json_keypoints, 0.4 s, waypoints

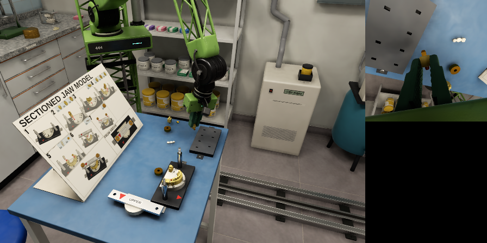R 853 203 928, -11 -17 -98, 9 -98 16, 14. Base. Camera 1601 -105 1513, -77 28 -57, 34 94 -1
{"arm": {"points": [865.7, 224.1, 1045.8, 851.4, 219.9, 925.5, 854.5, 186.6, 931.1]}, "base": [0.0, 0.0, 0.000]}

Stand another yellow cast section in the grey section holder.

{"arm": {"points": [907.6, 230.1, 1038.7, 864.2, 239.7, 926.7, 859.6, 220.3, 928.7]}}
